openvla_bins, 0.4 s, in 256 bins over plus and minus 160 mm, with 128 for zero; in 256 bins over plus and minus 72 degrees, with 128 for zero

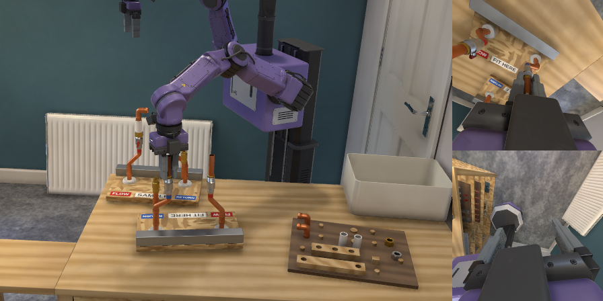R -376 -476 2151, -5 91 41, -46 -38 80, 94. L -158 64 1481, -5 91 41, -89 15 -43, 18. Base. Camera 878, 4 -91 -41

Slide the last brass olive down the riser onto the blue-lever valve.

128 128 128 128 128 128 255 128 128 128 128 128 128 103 128 128 128
